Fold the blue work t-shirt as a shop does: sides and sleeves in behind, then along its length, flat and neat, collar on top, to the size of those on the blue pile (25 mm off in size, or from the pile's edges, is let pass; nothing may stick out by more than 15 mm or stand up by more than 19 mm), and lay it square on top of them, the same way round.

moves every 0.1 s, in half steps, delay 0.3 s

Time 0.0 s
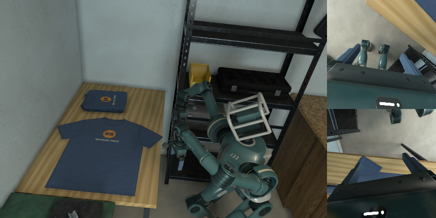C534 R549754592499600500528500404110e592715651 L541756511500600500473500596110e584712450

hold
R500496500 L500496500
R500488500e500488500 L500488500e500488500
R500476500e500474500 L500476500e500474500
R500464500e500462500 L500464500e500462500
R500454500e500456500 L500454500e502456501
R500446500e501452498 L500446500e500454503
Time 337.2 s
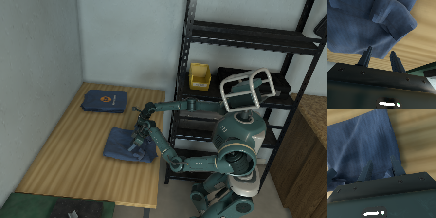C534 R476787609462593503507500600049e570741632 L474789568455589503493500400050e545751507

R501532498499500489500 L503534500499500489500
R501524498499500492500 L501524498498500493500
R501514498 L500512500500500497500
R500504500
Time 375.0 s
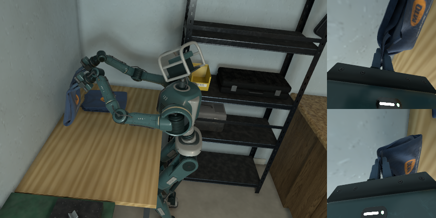C534 R372715667421561494561579504007e475722692 L378716612421561508561579494007e462722559

hold
hold
hold
hold
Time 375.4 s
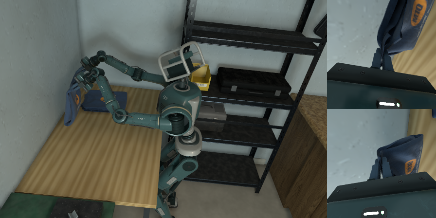C534 R372715667421561494561579504007e475722692 L378716612421561508561579494007e462722559

Re495512488
Re492526475
R500500497e489530464
Re489528461
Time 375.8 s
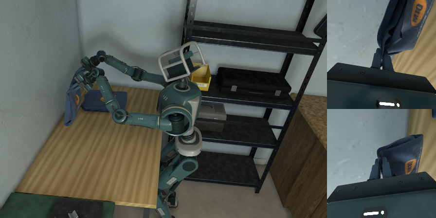C534 R372715667421561494561579504007e475723691 L378716612421561508561579494007e462722559

Re488526458
Re491524461
Re491520458
R500498500e491516455
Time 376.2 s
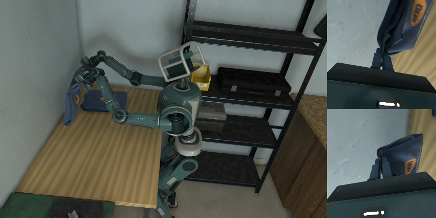C534 R372715667421561494561579504007e472729683 L378716612421561508561579494007e462722559

Re493510468
R500500500
hold
hold
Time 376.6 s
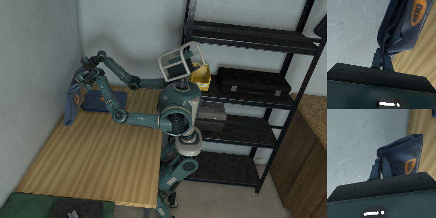C534 R372715667421561494561579504007e471732675 L378716612421561508561579494007e462722559

hold
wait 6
Re499502492
Re497504482
hold
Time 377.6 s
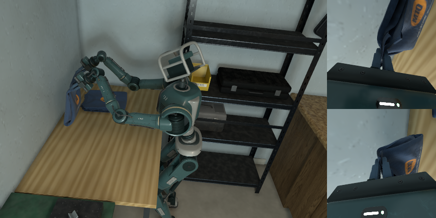C534 R372715667421561495561579504007e471732675 L378716612421561508561579494007e462722559

hold
hold
hold
hold
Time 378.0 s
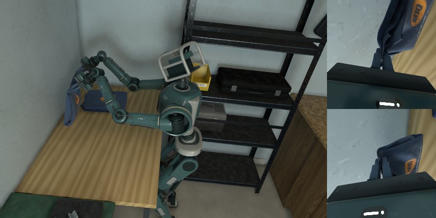C534 R371715667421561495561579504007e470732673 L378716612421561508561579494007e462722559

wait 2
R505498507 L505498507
R510496513 L510498513503502500500
R517494523502502501500 L517498523506504500500
R523492528502504501500 L521500528506504500500
R528492535502504501500 L527500536506506500500
R531490540502504501500 L530498542507506498500
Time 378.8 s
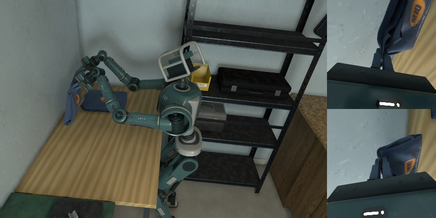C534 R374714671421561496561579504007e471733674 L381716616422562511561579495007e462722559

R536490544503506500500 L533498544508506499500
R538490545503506500500 L536498547508508499500
R538492545502506501500 L538500545510508498500
R539494547502506501500 L539500547510508498500
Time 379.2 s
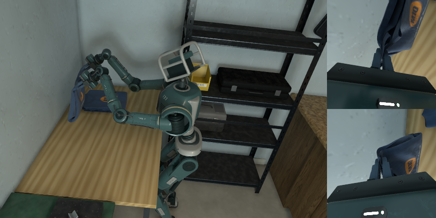C534 R380713678421561499561579503007e473736679 L386716623423562516562578496007e463724563

R540496545503506503500 L539500547508508499500
R540496545503506503500e516520521 L540500545508508499500
R540500545503508503500 L540500545510508498500
R542498544503508503500 L540500545510508498500
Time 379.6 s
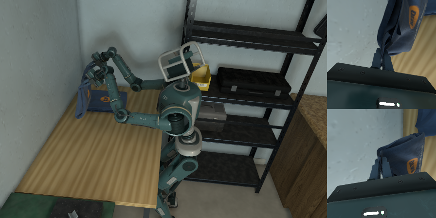C534 R388711688420560503560580502007e476740686 L394716633425561525563578497007e464726566

R543498545503508503500 L540500545508506499500
R543498545503508503500 L542500544508506499500e504500514
R542498544503508503500 L542500544508508499500e499492504
R543498542505508504500 L542500544508508499500e497488500
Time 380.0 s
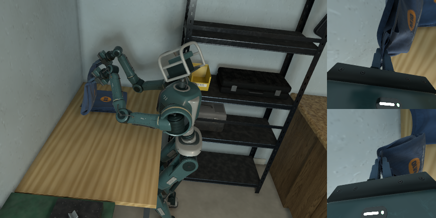C534 R397711698419558509558581500007e480744691 L403716643427560533564577499007e466729570

R543498542505508504500 L542502544510508498500e499490504
R544500543503506503500 L543500542508508497500e503498508
R543500542502506504500 L543500542507508498500e504496511
R543500542502506504500 L544500543508508499500e500490506
